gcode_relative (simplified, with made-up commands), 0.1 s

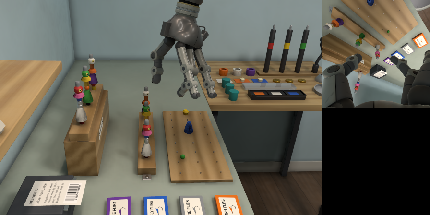R 577 79 218, 15 22 -96, -84 55 0, 80, tips 0 -52 176, 30 125 157, 0 50 178, -30 123 158. Camera 370 827 538, 26 -85 -45, -95 -30 2

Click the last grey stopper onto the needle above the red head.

G91 G1 X-5.8 Y-11.6 Z0.1 A2.7 B-2.7 C-7.6 S79.4
